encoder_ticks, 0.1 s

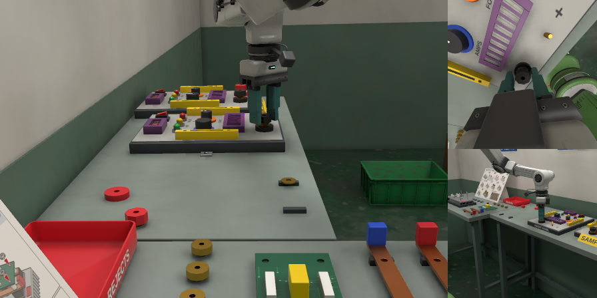R joints -31 55 109 104 -52 -83 -26, 618 -201 57, 0 0 -100, -81 -58 0, 39. Torso joints 568. Base. Camera 734 823 310, -3 -95 -30, -100 3 -3
1691,2675,3290,3227,1461,1108,1747,39,568,0,0,2048

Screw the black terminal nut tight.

1653,2604,3246,3235,1518,1042,1472,39,567,0,0,2048
